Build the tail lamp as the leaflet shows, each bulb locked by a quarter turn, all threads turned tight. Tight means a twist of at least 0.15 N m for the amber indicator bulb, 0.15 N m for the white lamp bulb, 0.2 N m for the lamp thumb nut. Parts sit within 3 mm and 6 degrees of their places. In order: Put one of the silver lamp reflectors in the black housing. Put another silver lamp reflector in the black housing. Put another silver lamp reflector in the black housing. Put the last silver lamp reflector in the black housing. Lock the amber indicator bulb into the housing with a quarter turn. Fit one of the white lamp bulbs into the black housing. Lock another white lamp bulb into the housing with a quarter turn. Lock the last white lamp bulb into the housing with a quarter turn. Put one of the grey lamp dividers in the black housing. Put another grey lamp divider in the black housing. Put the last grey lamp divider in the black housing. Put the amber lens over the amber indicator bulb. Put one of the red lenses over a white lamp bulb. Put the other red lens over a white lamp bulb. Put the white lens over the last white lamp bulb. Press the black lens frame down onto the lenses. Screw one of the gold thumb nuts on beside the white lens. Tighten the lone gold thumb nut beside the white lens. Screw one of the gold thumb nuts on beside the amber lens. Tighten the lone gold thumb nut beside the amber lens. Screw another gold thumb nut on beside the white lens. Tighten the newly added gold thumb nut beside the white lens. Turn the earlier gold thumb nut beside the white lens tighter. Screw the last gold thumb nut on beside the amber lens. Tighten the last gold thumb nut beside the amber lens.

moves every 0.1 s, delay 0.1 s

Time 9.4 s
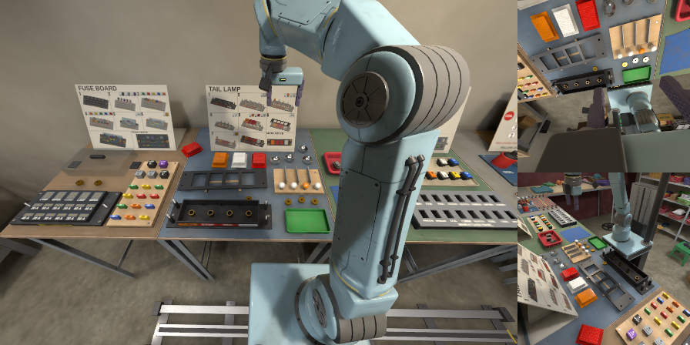C549 R512567378500600501600500498072e541524301

hold
R500505502500501500500
R501514505500502500500
R502526511500504500500
R503537516500507500488
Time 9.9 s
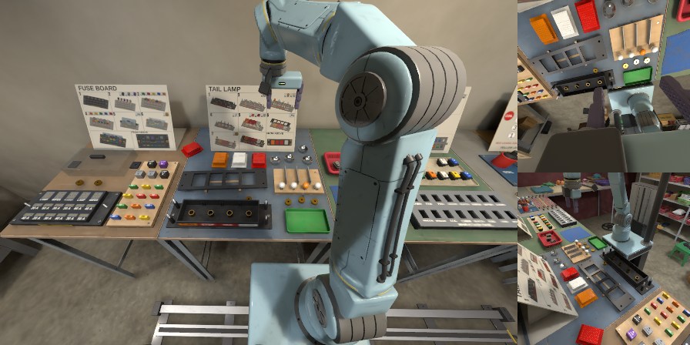C549 R512572379500600501600500496072e541525302

R503544518500508500500
R503546519500508500500
R503545519500508500500
R503546519500508500500
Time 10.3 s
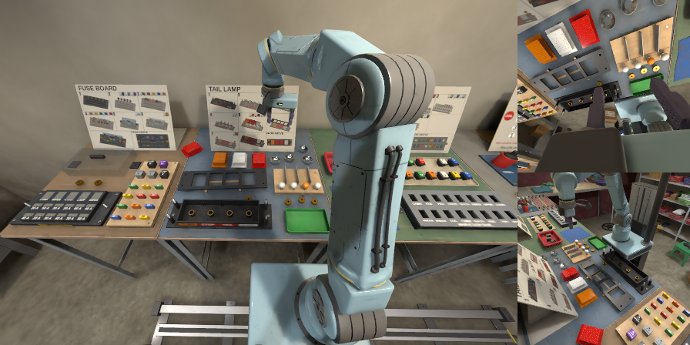C549 R514591387500600500599500484060e541528310

R503546518500508500500
R503545518500508500500
R503546519500508500500
R504545519500508500500
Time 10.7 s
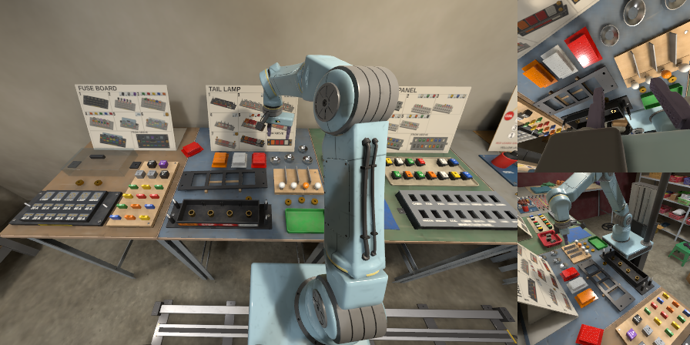C549 R515611395500600500596500472060e540535320

R504545519500509500500
R503545519501508500500
R502538515501507500500
R502528511500505500500
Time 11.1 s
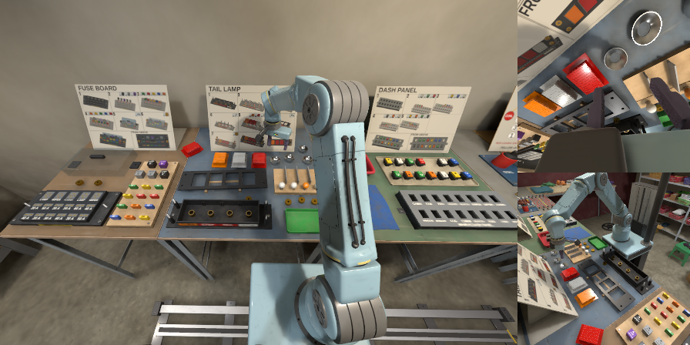C549 R517631404500600500592500461060e538545331

R501515506
R500506503500501500500
R500500500
hold
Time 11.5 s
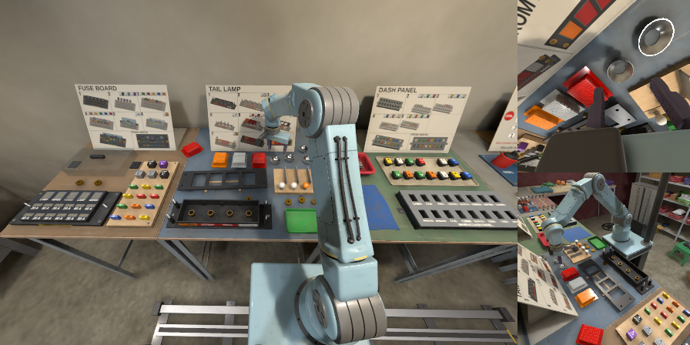C549 R517637406500600500590500457060e537550336

hold
R500504499
R500511498
R500519497
R500525496
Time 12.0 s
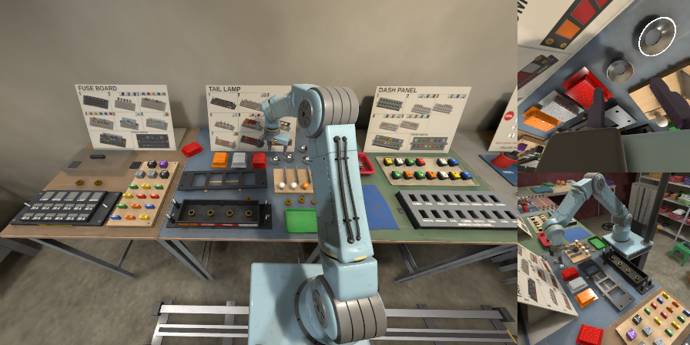C549 R517639406500600500590500457060e537550336

R500525497
R500521498
R501515499
R502511499e505504504
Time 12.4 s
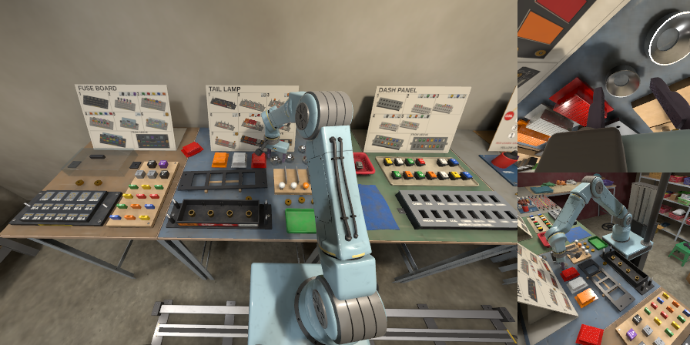C549 R517649404500600500590500457060e537553339

R503507499
hold
hold
R499500500501500500478
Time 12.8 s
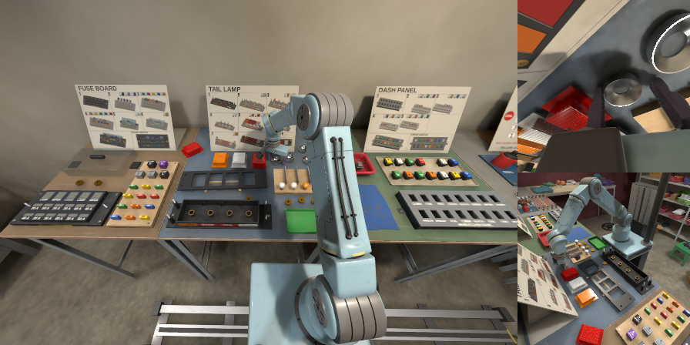C549 R518652404500600500590500457060e538555340

hold
R500500500500500500500
hold
hold
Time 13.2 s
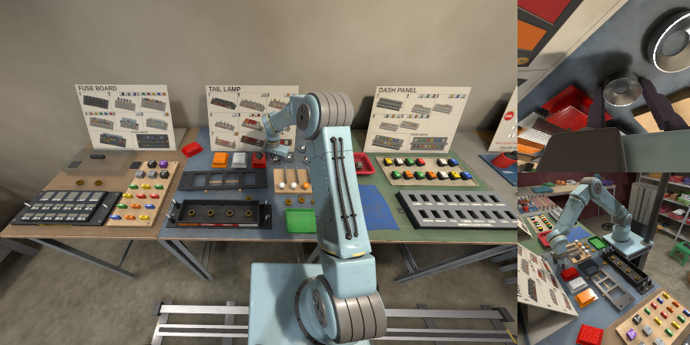C549 R518652404500600500590500457047e538555340

hold
R500497500
R500489500
R500478500
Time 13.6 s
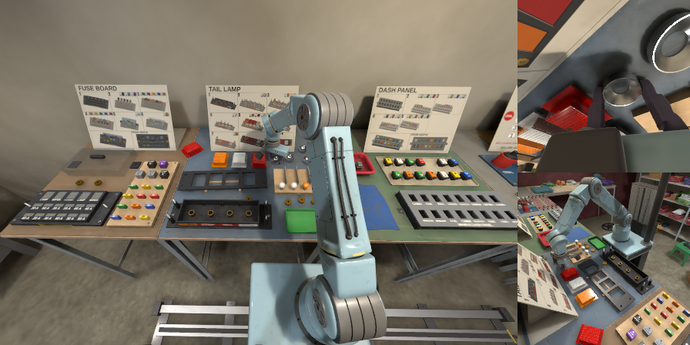C549 R518652404500600500590500457047e538554340

R499464499
R496456496
R486459487500502500500
R475470478500505500500
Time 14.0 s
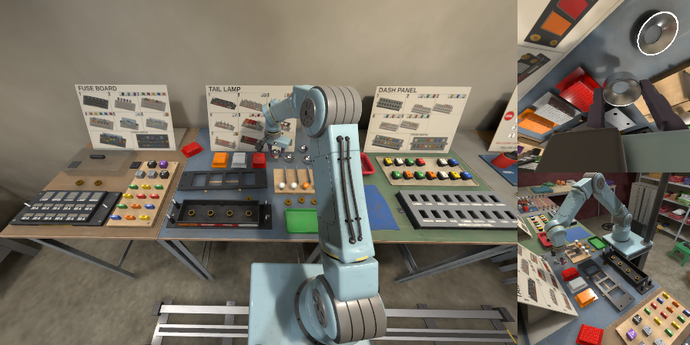C549 R517638403500600501590500457047e538548334

R466485471499506500500
R462496467499507500500
R460500466500507500500
R461500466500507500500
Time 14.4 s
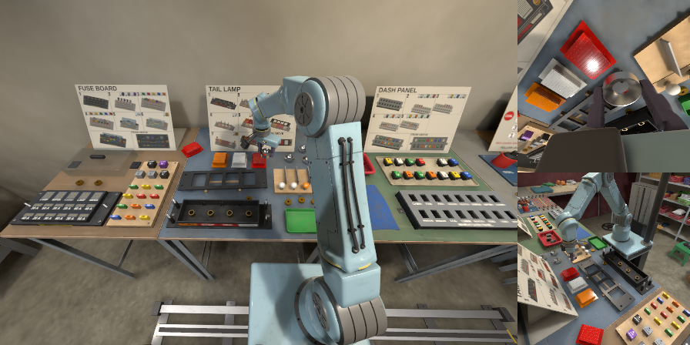C549 R503630392500600500586500449047e532541325

R461500465500507500500
R461500466500507500500
R461500466500507500500
R461500466499507500500
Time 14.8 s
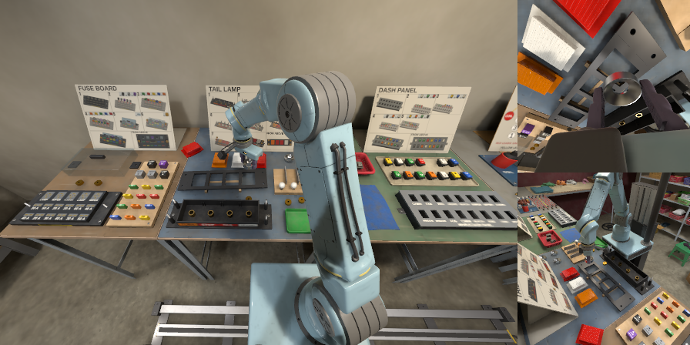C549 R486630377500600501580501440047e523537317

R461500466499507500500
R461500466500507500500
R461500466500506500500
R461500466500506500500
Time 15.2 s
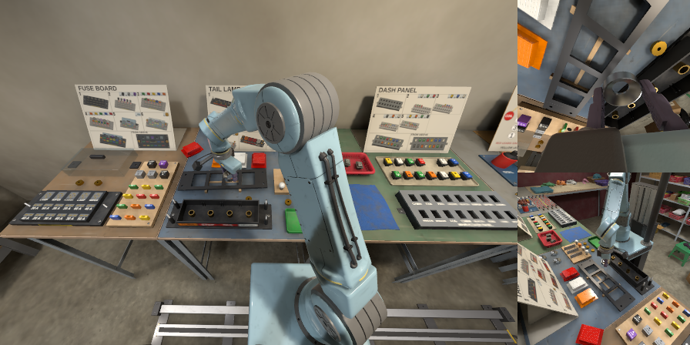C549 R469630362500600500573500432047e514535310

R461500466500507500500
R461500466500507500500
R462501467500507500500
R465505469500506500500
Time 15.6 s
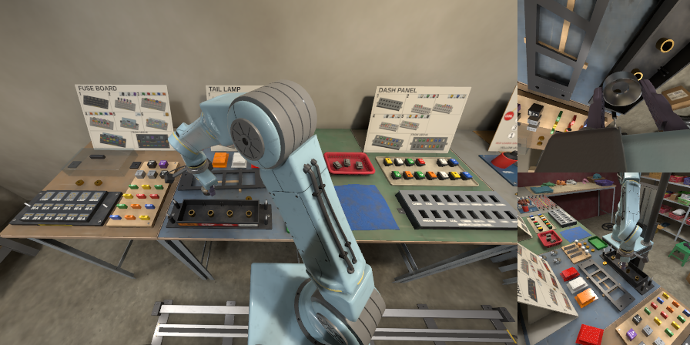C549 R452630347500600501566500425047e505536303

R477511480500504500500
R490514491e492507503
R497510497
hold
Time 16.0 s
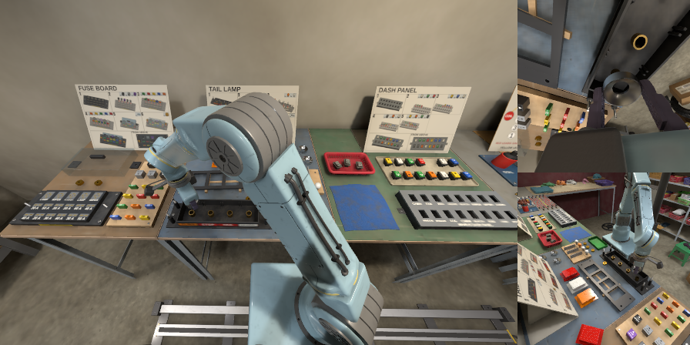C549 R441634338500600501561500421047e498538300

R500500500
hold
hold
R499501499
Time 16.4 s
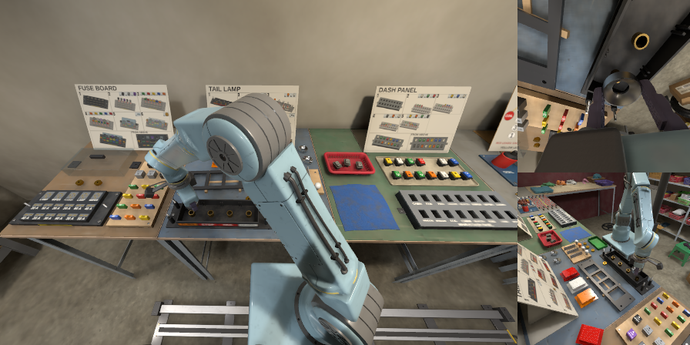C549 R441635338500600500561500421047e498539301

R495505497
R491511496
R491517496
R494521496
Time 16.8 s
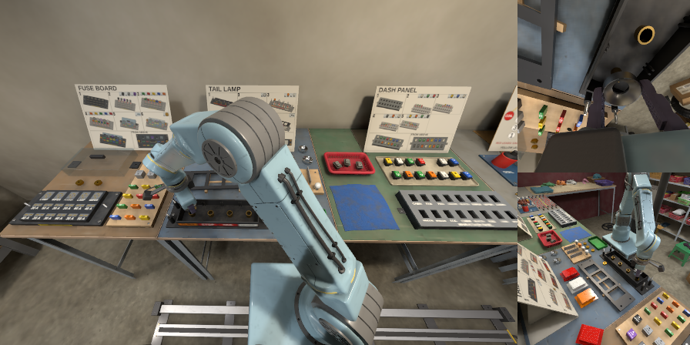C549 R438638337500600501561500421047e496540301

R498520498
R500517499
R500514500
R500512500
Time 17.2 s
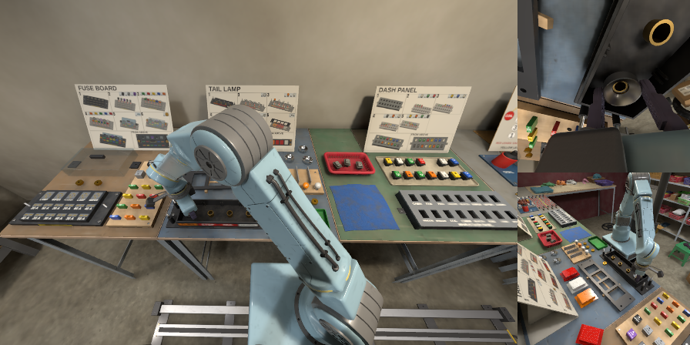C549 R437646336500600500561500421047e492544303

R500510500
R500508500
R500505500
R500502500
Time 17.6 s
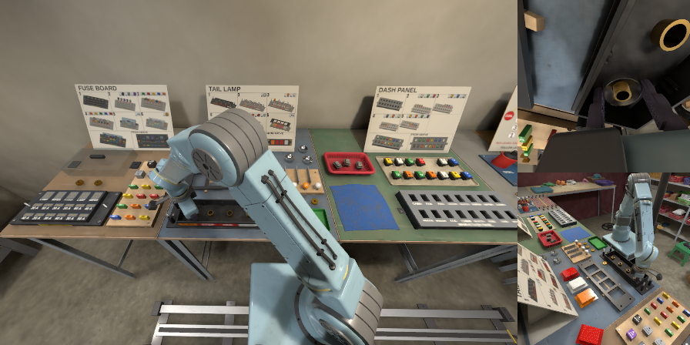C549 R437650336500600501561500421047e490546304

hold
hold
R500501500500500500510
R500501500500500500505
hold
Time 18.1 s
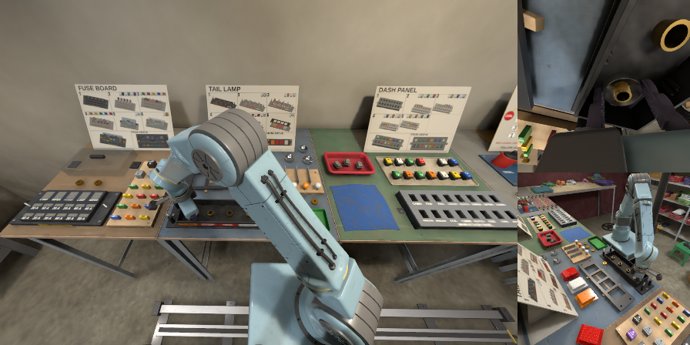C549 R437650336500600501561500421053e490546304

hold
R500495500
R499486501
R499472501
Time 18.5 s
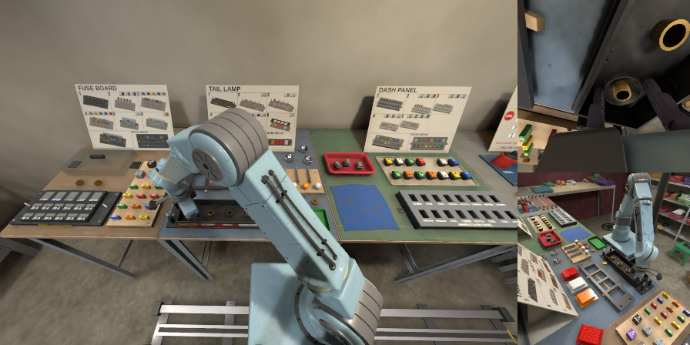C549 R437649336500600500561500421052e491546304

R500458502
R509459507500499500500
R523472517500497500500
R535487526500495500500
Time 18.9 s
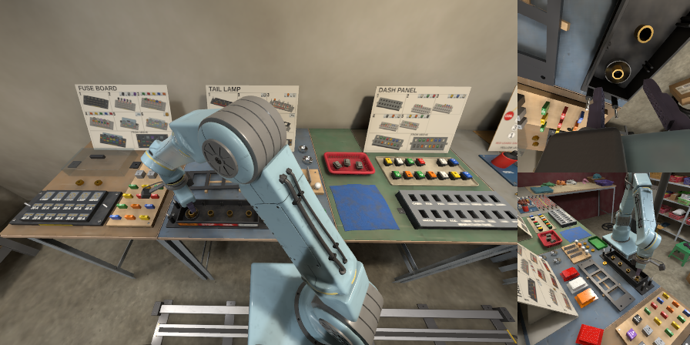C549 R440633338500600501562501422052e497539301

R540497530500494500500
R542502531500494500508
R542504531500494500500
R542504532500494500500
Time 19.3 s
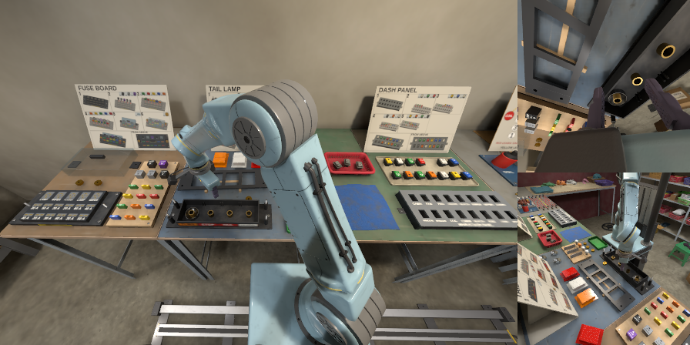C549 R457632351500600501569501427058e507536305

R542504532500494500500
R542503531500494500500
R542503531500495500500
R542503531500495500500
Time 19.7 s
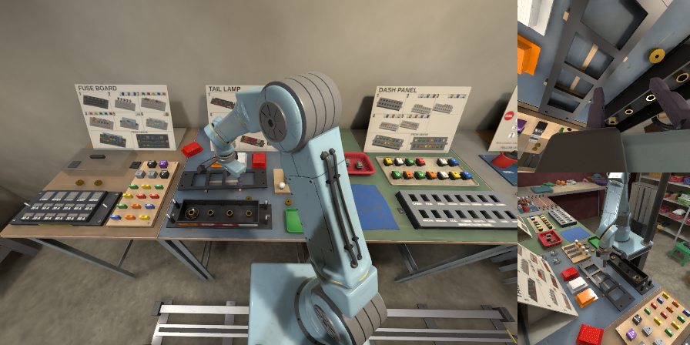C549 R476633365500600501575501434060e516535311

R542503531500494500500e523504518
R542504531500494500500e524505519
R541504531500494500500
R542503531500494500500
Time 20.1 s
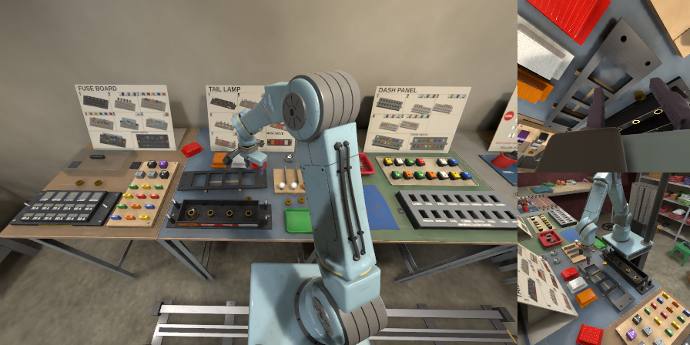C549 R495635378499600500581501441060e526537319

R542503531500494500500
R541503531500494500500
R541503531500494500500
R541504531500495500500
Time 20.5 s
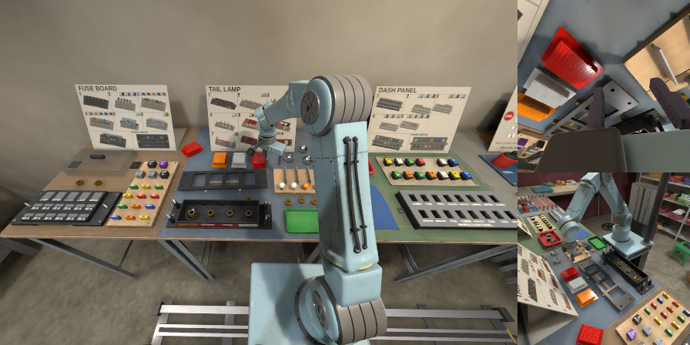C549 R513636392499600500586500449060e536541326

R542504531501495500500
R536503526501495500500
R527502519500496500500
R515501512
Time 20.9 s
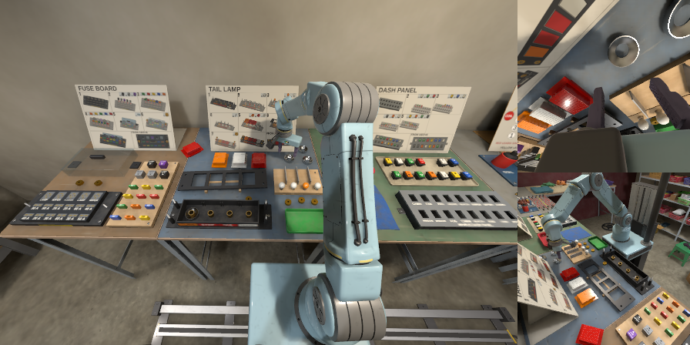C549 R530638404499600500590501456060e544547333

R507500505
hold
hold
hold
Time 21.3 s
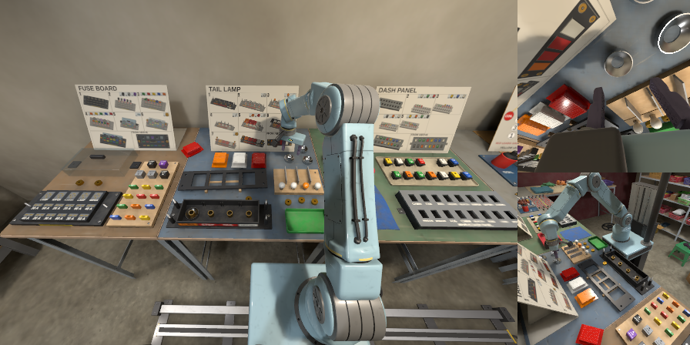C549 R533638406499600500590500457060e547548335

R500507502
R501514504500499499500
R502521505
R503523505
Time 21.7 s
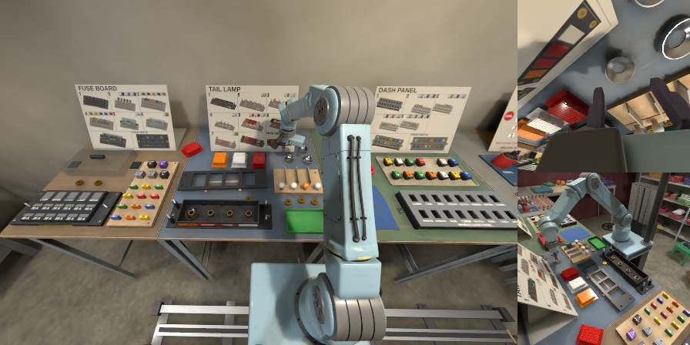C549 R533642407500600500591500458060e546550337

R502521503
R501517501
R502513499
R503510499
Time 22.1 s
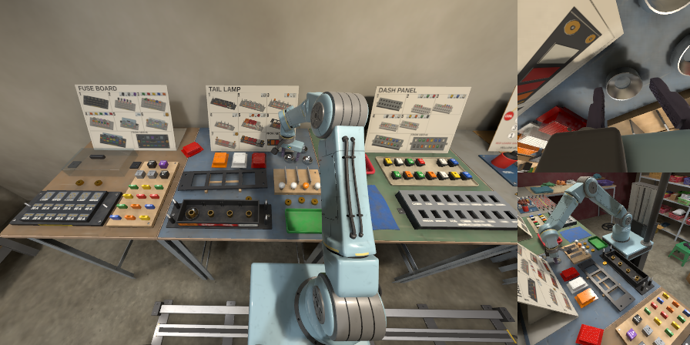C549 R534651408500600500591500458060e546555341

hold
hold
hold
R500500500500500500478
hold
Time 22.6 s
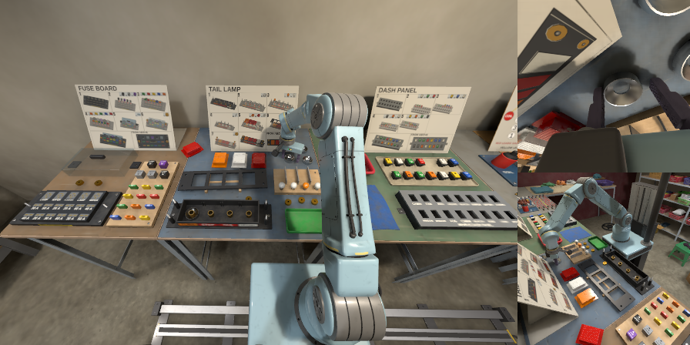C549 R535652408500600500591500458060e547556341

hold
hold
hold
hold
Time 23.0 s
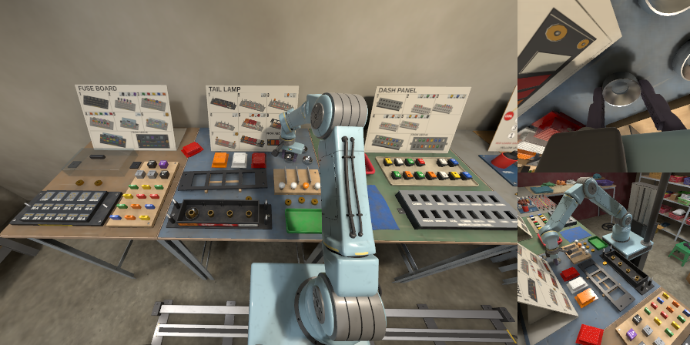C549 R535652408500600500591500458045e547556341

R500494500
R500484500500500500490
R499470500
R498456499
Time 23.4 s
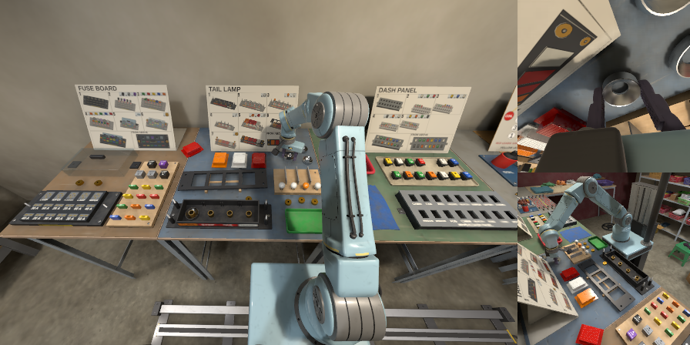C549 R535649408500600500591500458045e547554340

R490455491500498500500
R477465479500496500500
R466480469500495500500e491478476
R462492465500495500500
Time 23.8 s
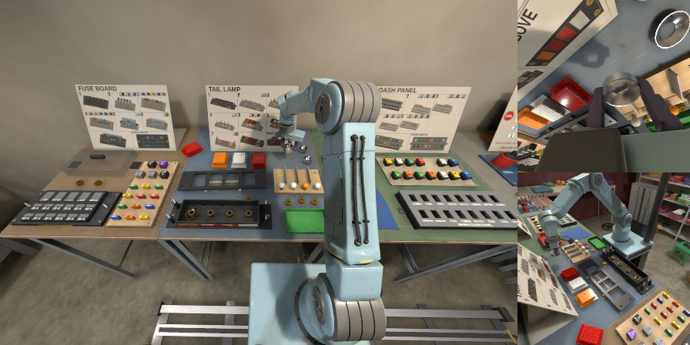C549 R529632403500600500592500460045e544545332

R460498463500494500500
R458500463499494500500
R459500463499494500500
R460500463500494500500
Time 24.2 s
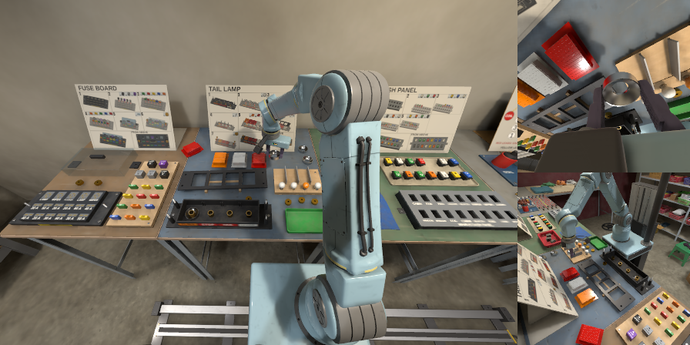C549 R512630388500600500595500468045e539537323

R459500463500493500500
R459500463500493500500
R459500463500494500500
R460500464500494500500
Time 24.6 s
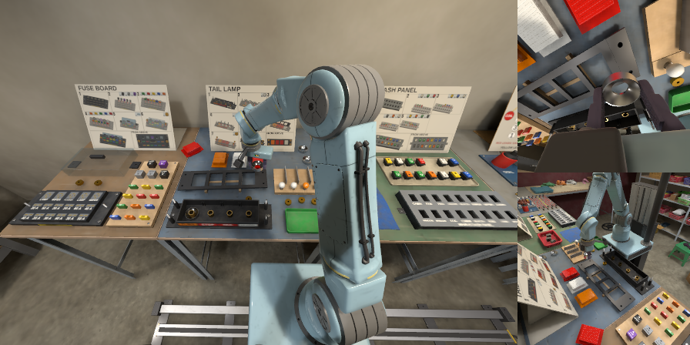C549 R494630372500600500597500478045e531533315

R459500464499494500500
R459500463499494500500
R460500463500494500500
R459500463500494500500
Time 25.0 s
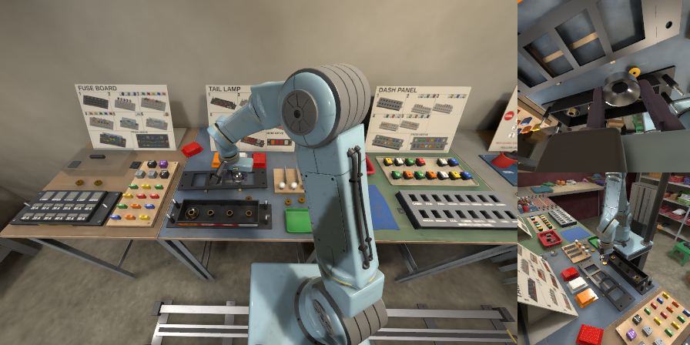C549 R476630356500600500599500486045e523532309

R459500464500494500500
R460501465500494500500
R468506471500495501500
R481514482500497501500
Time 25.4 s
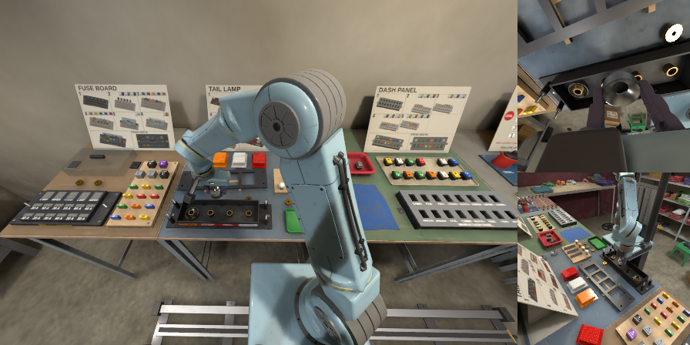C549 R458630340501600500600499495045e514532304

R492515492
R497508498500499500500
hold
hold
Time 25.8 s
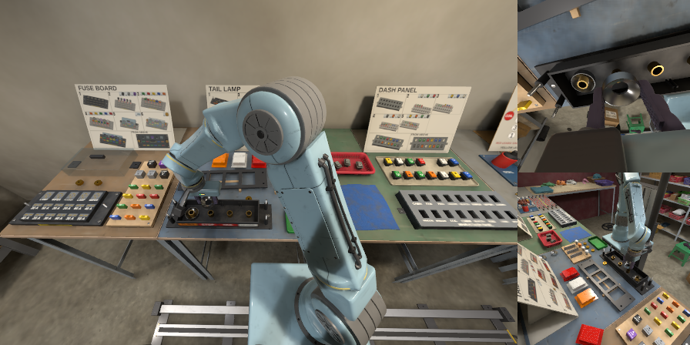C549 R452635335500600500600500499045e510534304

hold
R501505495
R501511490
R500517490
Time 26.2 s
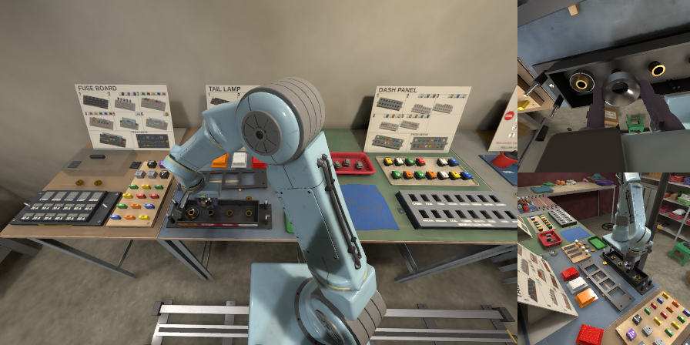C549 R452636333500600500600500499045e509534304

R500521494
R501520497
R500517499
R500513500
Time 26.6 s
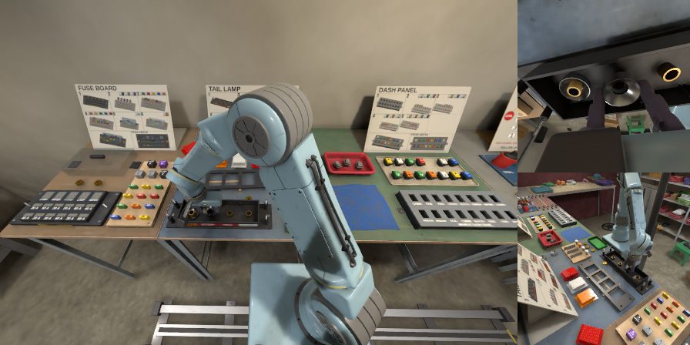C549 R453645331500600500600500499045e506537306

R500512500
R501510500
R500508500
R500505500
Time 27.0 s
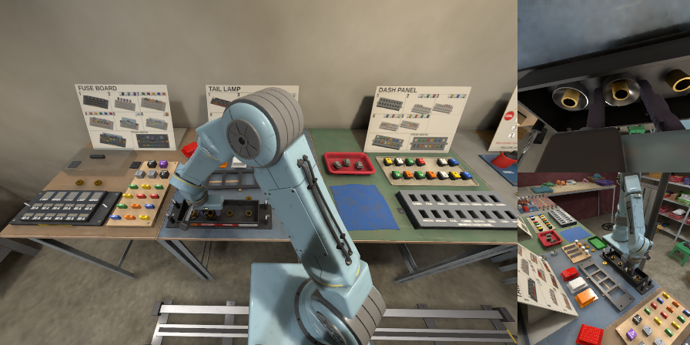C549 R453650331500600500600500499045e504539307

hold
hold
R500501500500500500510
R500501500500500500507
hold
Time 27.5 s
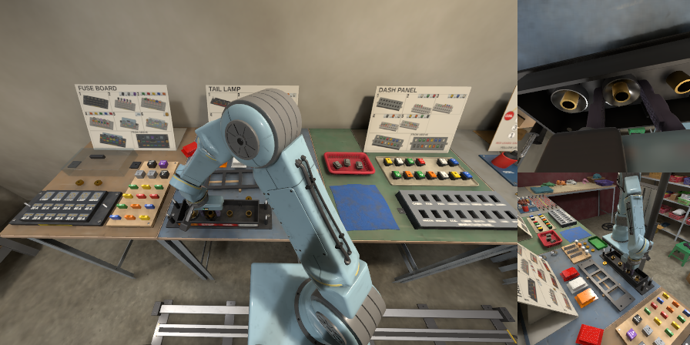C549 R453650331500600500600500499047e503539308

hold
R499494500
R498485500e508494498
R499471500
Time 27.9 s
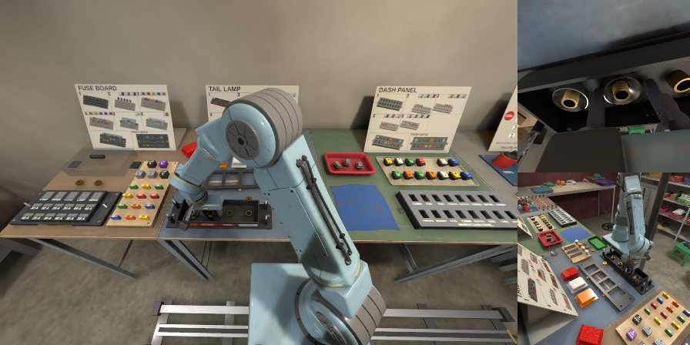C549 R452649331500600500600500499052e503539307

R501457502
R510457507
R526473518
R539490526
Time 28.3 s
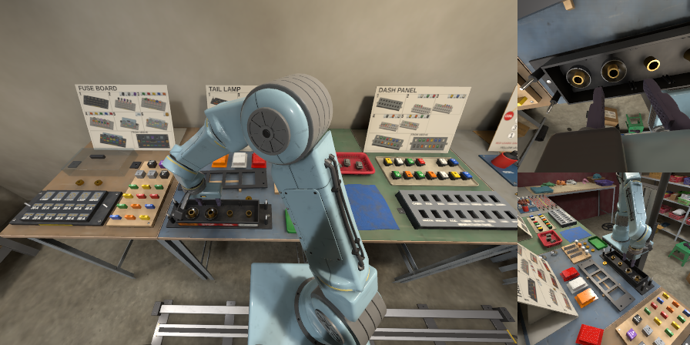C549 R455633334500600501600500499052e511533303

R544499529
R545502531500500500508
R545504531
R545504531
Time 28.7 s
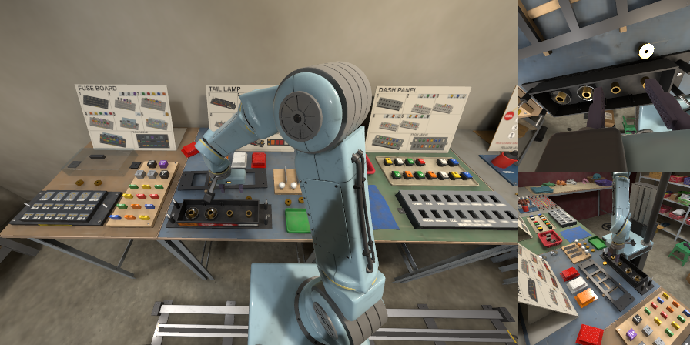C549 R475632346500600500600500499058e522530305

R545503531
R545503531
R544503530
R544503530
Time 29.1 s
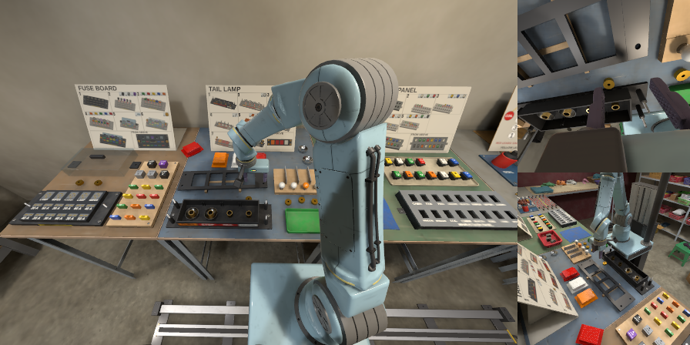C549 R494633359500600500600500499060e531530309

R545504531500501500500
R545504531
R544503531
R544503530
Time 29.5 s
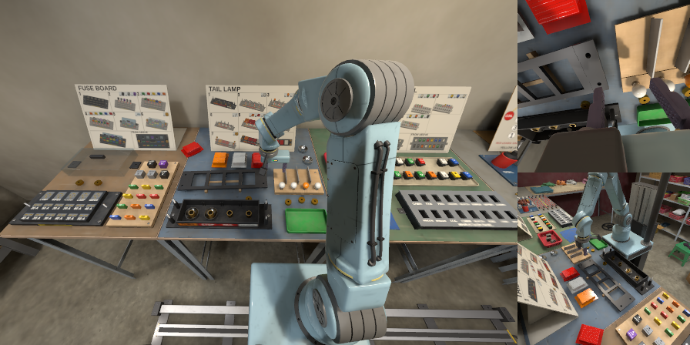C549 R514635373500600500600500498060e540532315

R545504531e525510516
R545503531
R545503530
R543503530
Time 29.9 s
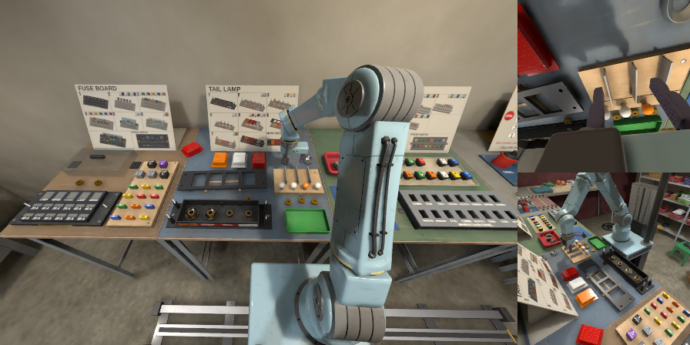C549 R534636386500600500600500498060e550536322

R543504530
R538503526
R529502520
R517501512
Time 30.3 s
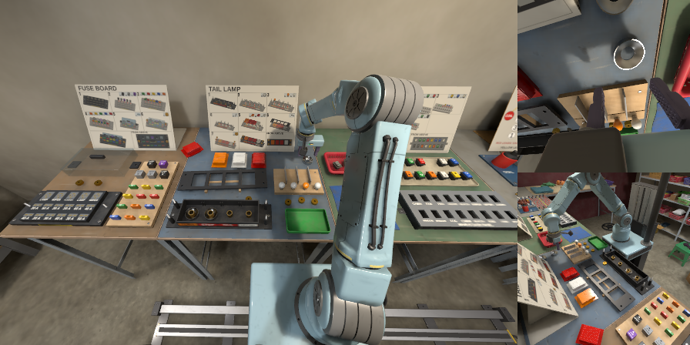C549 R551638398500600500600500498060e559542329

R508501505
hold
hold
hold
R499506501
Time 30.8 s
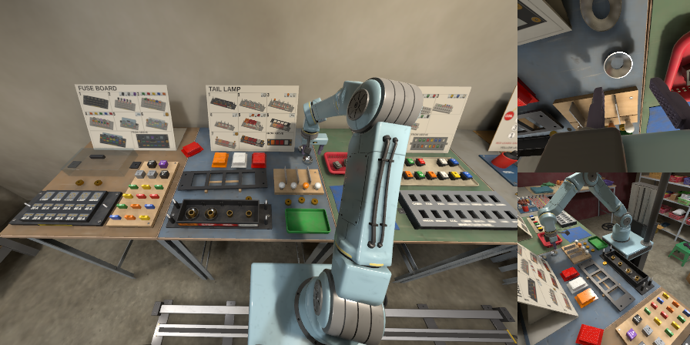C549 R555638400500600500600500498060e561544330

R499514503
R500521505
R501523506
R501521504
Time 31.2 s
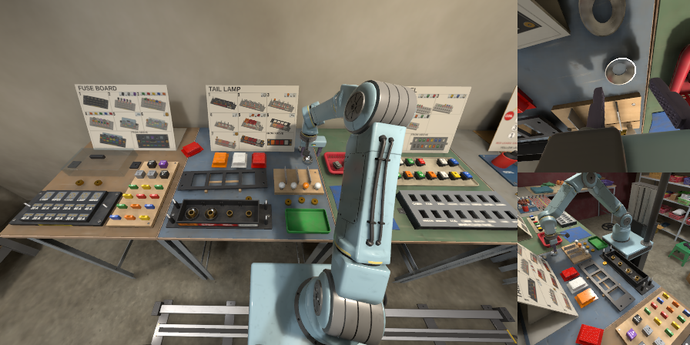C549 R555643401501600500600500498060e561547333

R501517501
R502512499
R502510500
R502505500
